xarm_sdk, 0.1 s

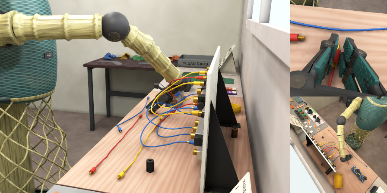R 584 334 31, -69 14 -71, 20 98 0, 13. Camera 1089 -1113 527, -34 90 -27, 94 35 0
arm.set_servo_cartesian([584.5, 334.4, 30.6, 179.9, -44.7, 168.5])
arm.set_gripper_position(99)

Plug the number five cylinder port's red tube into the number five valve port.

arm.set_servo_cartesian([584.8, 334.6, 53.0, 180.0, -44.6, 167.8])
arm.set_gripper_position(0)
